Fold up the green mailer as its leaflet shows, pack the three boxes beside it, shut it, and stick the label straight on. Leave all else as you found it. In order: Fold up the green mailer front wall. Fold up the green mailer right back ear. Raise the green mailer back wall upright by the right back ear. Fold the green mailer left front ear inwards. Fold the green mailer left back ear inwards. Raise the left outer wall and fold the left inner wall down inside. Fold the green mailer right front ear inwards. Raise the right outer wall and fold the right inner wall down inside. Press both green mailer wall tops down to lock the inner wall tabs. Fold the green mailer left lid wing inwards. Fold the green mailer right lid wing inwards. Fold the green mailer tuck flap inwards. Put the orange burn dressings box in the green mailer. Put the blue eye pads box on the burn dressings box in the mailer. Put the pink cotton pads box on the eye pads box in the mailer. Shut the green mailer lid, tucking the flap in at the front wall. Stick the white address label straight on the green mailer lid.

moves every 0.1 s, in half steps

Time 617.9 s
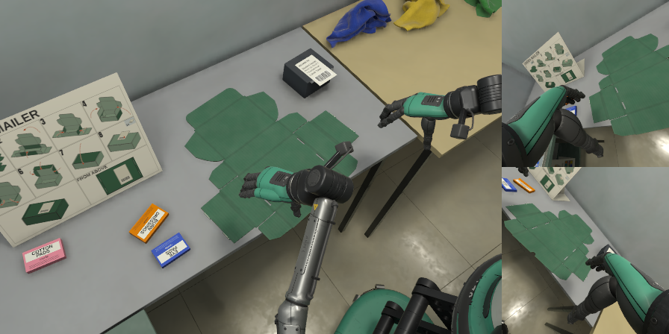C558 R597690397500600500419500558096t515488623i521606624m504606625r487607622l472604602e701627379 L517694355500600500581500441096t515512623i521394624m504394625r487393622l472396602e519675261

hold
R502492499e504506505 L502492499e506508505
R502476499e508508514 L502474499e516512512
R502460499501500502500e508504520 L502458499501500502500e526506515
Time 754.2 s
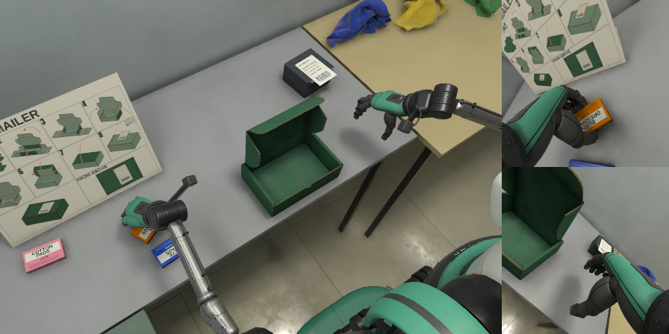C558 R587713421493600505432492573078t515500625i521593625m504593625r488594622l473592608e688685379 L439742361498600501585502448050t515487624i521423625m504423625r488423622l473410609e503694274

L504442499500502500500
L516434499501504502500
L536446502501506502500
L565462501500512500500
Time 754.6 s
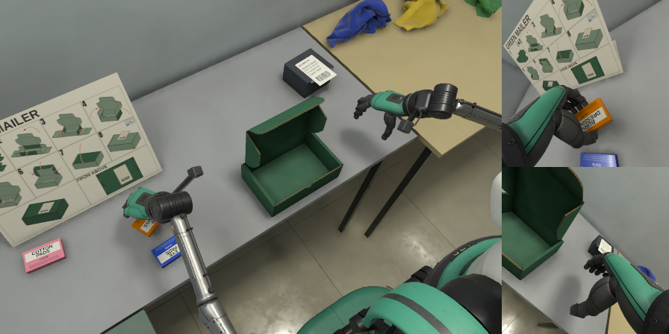C558 R587713421493600504432492573078t515500625i521593625m504593625r488594622l473592608e688685379 L445729361497600502584503445050t515487624i521423625m504423625r488423622l473410609e502692271

L589474504502516499500
L599480503502518501500
L603482502502518501500e507504462
L603482502501518502500
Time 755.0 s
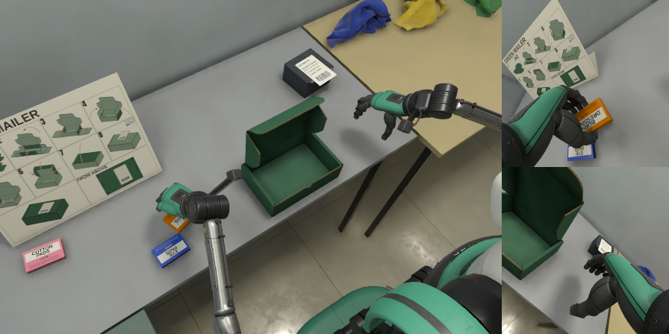C558 R587713421493600504432492573078t515500625i521593625m504593625r488594622l473592608e688685379 L466724361496600504576505435050t515487624i521423625m504423625r488423622l473410609e503694262

L601482503501518502500
L604482504502518499500
L604482504502518499500
L603482502500518500500
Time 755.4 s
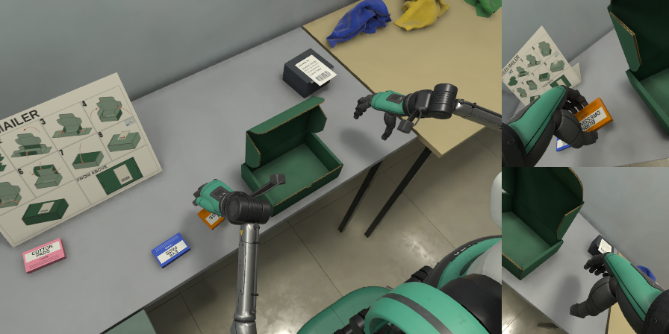C558 R587713421493600504432492573078t515500625i521593625m504593625r488594622l473592608e688685379 L489720362495600506566507425050t515487624i521423625m504423625r488423622l473410609e505695258

L602482504501518502500
L599484509502516501500
L598488518500514500500
L591492531498510499500
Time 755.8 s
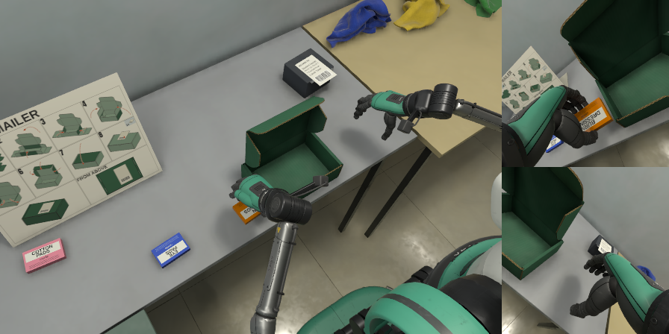C558 R587713421493600505432492573078t515500625i521593625m504593625r488594622l473592608e688685379 L510717364495600507557508419050t515487624i521423625m504423625r488423622l473410609e508699261

L586496543497508497500
L583500554496506495500e523522581
L578504562496502495500e527518590
L571506568495500497500e534514592
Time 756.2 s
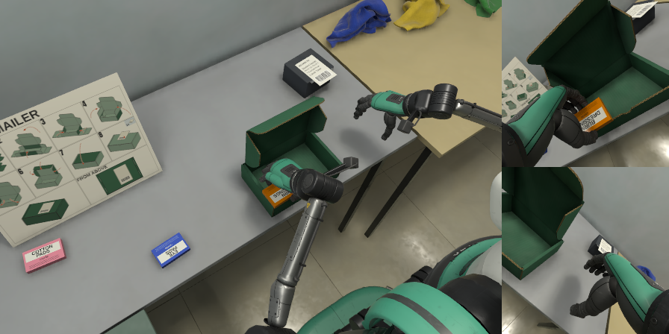C558 R587713421493600505432492573078t515500625i521593625m504593625r488594622l473592608e688685379 L526717374498600504555505417050t515487624i521423625m504423625r488423622l473410609e513704278

L560508574495500497500e538506589
L536512583e533496580
L512520586
L498532568
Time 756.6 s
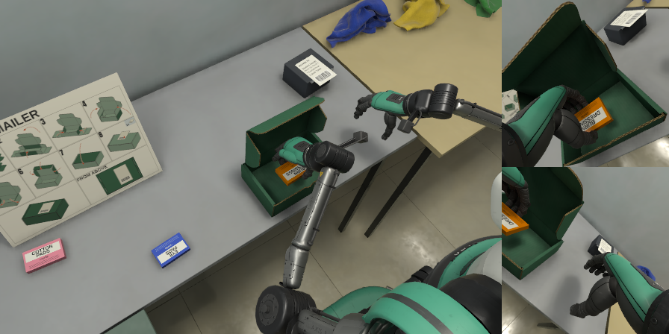C558 R587713422493600505432492573078t515500625i521593625m504593625r488594622l473592608e688685379 L535721394499600501555502417049t515487624i521423625m504423625r488423622l473410609e521703296

L494542544
L496552520
L497558505502500499500
L498562499
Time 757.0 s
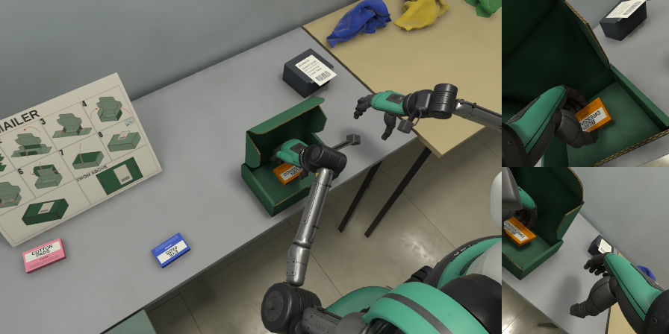C558 R587713421493600505432492573078t515500625i521593625m504593625r488594622l473592608e688685379 L535733398499600501555502416049t515487624i521423625m504423625r488423622l473410609e524705297

L498558499
L499536498t499488499r500502500
hold
hold
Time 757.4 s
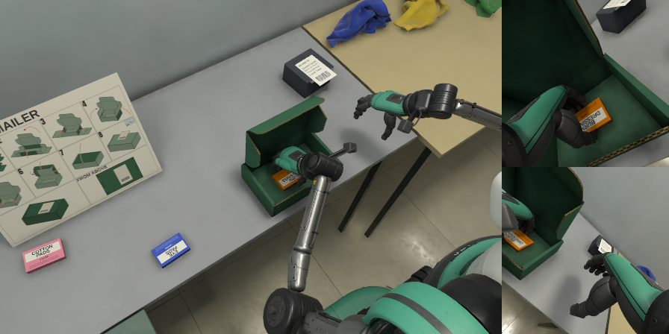C558 R587713421493600504432492573078t515500625i521593625m504593625r488594622l473592608e688685379 L535739398499600502555502416050t515488624i521423625m504423625r487423622l473410609e525706295

hold
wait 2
L500502500
L500506500
L500510500
